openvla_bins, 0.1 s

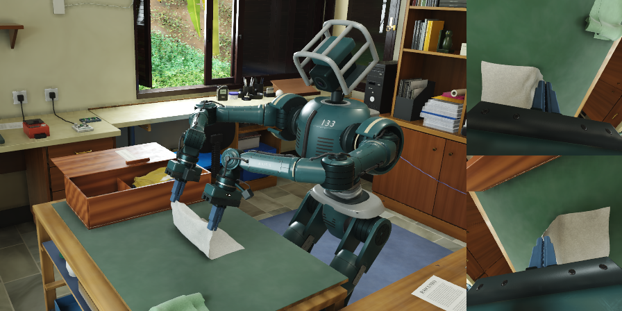R -193 142 1541, -32 94 10, 75 19 63, 2. L -61 208 1372, -31 94 11, -75 -17 -63, 2. Base. Camera 764, 3 -95 -32

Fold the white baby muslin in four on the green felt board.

132 130 133 123 126 132 0 132 130 134 124 126 134 0 128 128 128
